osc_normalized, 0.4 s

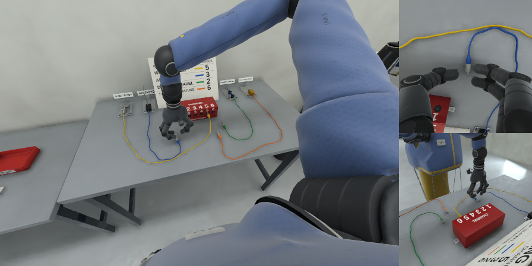R 608 -110 900, 0 2 -100, -3 100 2, 26, tips 0 -25 158, 15 23 160, -15 23 160. Camera 130 -34 1435, 62 -25 -74, -38 -93 0

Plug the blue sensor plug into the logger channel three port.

[-0.026, 0.063, -0.014, -0.044, -0.002, 0.000, 0.67, 0.000, 0.000, 0.000, 0.000, 0.000, 0.000, 0.000, 0.000, 0.000]
